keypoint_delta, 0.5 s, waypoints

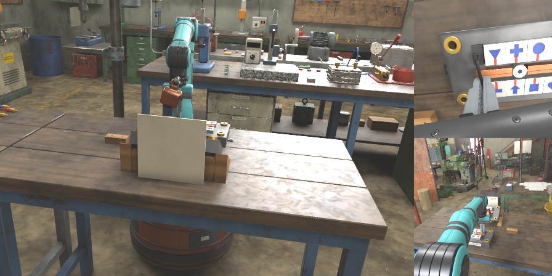R -92 440 1354, 0 100 0, 100 0 -2, 4. Base. Camera 524, 2 36 93, 100 -5 0

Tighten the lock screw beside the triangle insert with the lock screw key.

R485500503504500509491500494 B500500500
